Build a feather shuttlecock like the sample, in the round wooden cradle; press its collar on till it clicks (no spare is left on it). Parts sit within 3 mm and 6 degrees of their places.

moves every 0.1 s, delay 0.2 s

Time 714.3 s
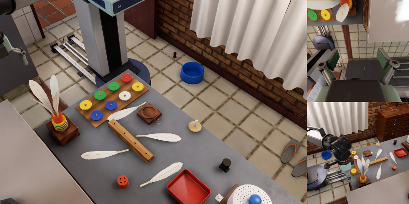C551 R384658409500600500428500431096e391608432

hold
R500497500
R500490500e500490500
R500481500e500481500
R500472500e501473499
R500469500e500469500
R500470500e500470500
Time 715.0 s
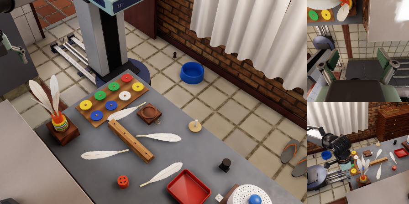C551 R384653409500600500428500431096e391603432

R500475500e500475500
hold
hold
hold
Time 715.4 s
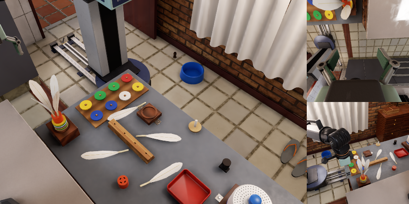C551 R384645409500600500428500431096e391595432

hold
R523504504500503500493
R546509507500507500486
R565514510500510500500
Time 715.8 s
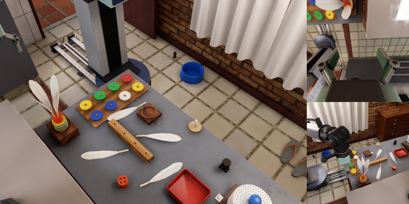C551 R387645410500600500427500432096e392595432

R572517512500511500481
R572520512500511500500
R573522512500511500494
R572524512500511500500
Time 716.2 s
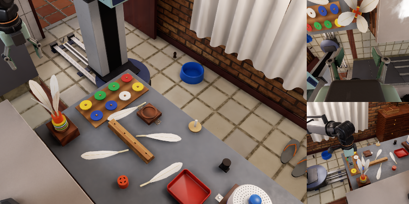C551 R409650413500600500419500441071e411599436

R571526512500511499493
R570528512500511499500
R570530511500511499494
R569532511500511500500
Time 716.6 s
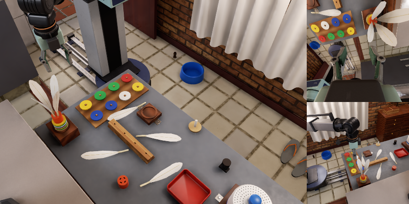C551 R431658417500600500413500451058e431607441

R568534511500510500494
R567535511500510500500
R566537511500510499494
R565539511500510499500
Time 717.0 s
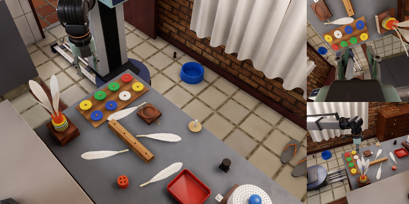C551 R453669421499600500408499461045e450616445

R564540510500510499495
R564542510500510500500
R561540510500509500500
R544530508500507500500
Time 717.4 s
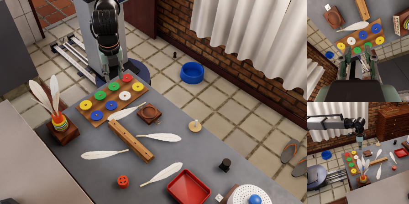C551 R470680424500600500404500470036e468627448

R525516505
hold
hold
R501501500
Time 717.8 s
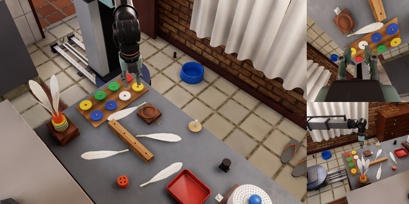C551 R481687426500600500403500476036e478634450

hold
B501500500
B508500500
B522500500
B538500500
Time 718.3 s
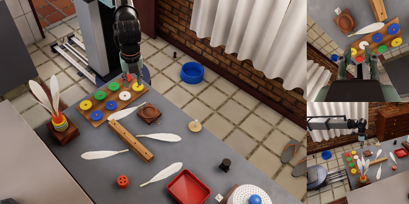C551 R482687425500600500403500476036e479634450

B550500500
B557500500
B558501500
B554501500
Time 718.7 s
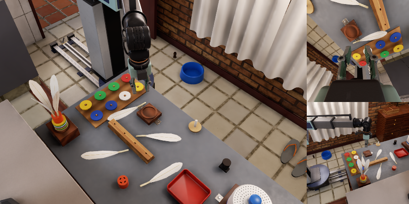C551 R493688413500600500403500476036e492634436

B544500500
B531500500
B515500500
hold
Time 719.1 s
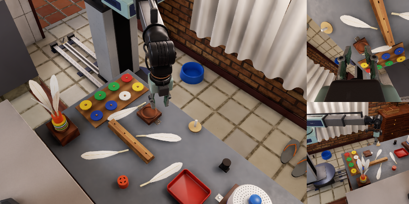C551 R509688398500600500403500476036e506634422

hold
hold
hold
hold
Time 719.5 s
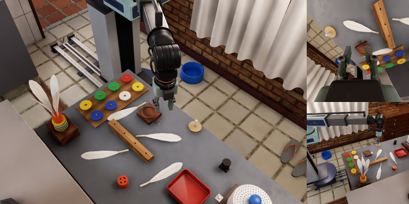C551 R510688397500600500403500476036e506634421

hold
R519508503
R538517506
R554524509
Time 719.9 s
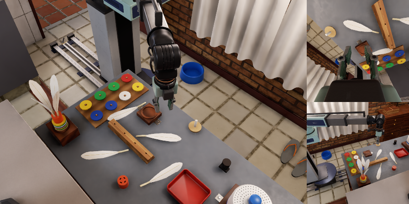C551 R511688397500600500403500476036e507634421

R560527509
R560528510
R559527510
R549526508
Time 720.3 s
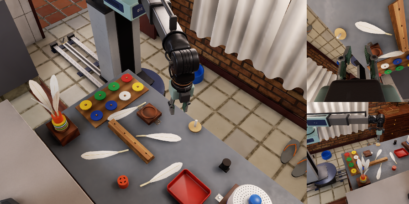C551 R528696400500600500403500476036e522641424

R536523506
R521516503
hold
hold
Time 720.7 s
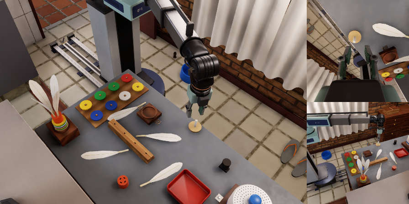C551 R542704402500600500403500476036e534647426

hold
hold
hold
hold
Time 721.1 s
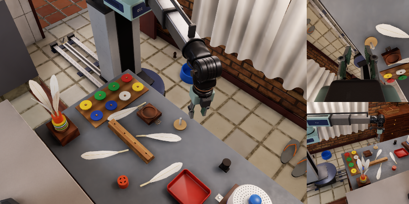C551 R542704402500600500403500476036e535648426

R487513502
R473525504
R461536506
R459538506
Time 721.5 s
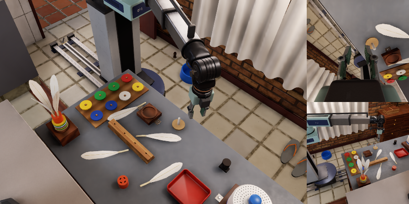C551 R538709403500600500403500476036e532651426

R469534505
R481529504
R492527502501500500462
hold
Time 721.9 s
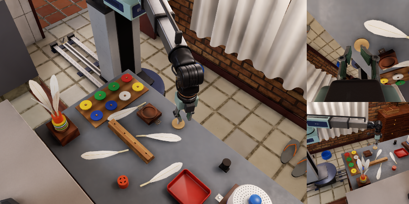C551 R528717404499600500403499476030e523659428

hold
hold
hold
hold
